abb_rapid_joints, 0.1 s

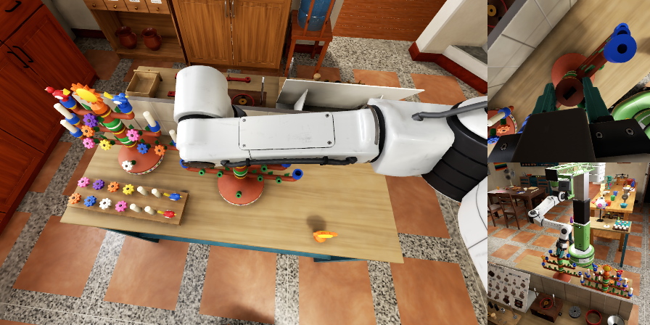R joints 4 78 -103 109 58 -95 129, 761 322 282, 33 -13 -94, -37 -93 0, 42. Torso joints 599. Base. Head 20 63. Camera 502 217 720, 43 16 -89, 35 -94 0
MoveAbsJ [4.1,77.7,-103.4,109.0,58.0,-95.0,129.4], vmax, fine, tool0;
g_MoveTo 42.5;
Set_torso [599.1];
Set_base [0.0,0.0,0.0];
Set_head [20.2,63.0];

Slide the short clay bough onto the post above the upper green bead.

MoveAbsJ [4.1,77.1,-103.9,108.7,57.2,-94.6,129.5], vmax, fine, tool0;
g_MoveTo 31.1;
